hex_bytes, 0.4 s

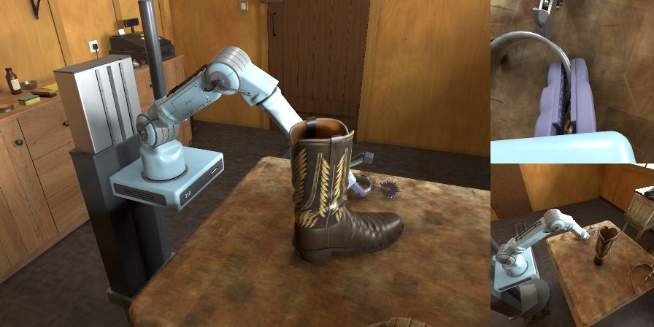R 314 582 911, 72 69 2, 2 0 -100, 6. Base. Camera 605, -2 46 89, 100 5 0

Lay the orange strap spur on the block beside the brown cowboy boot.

8018098078068067DFA66800800800
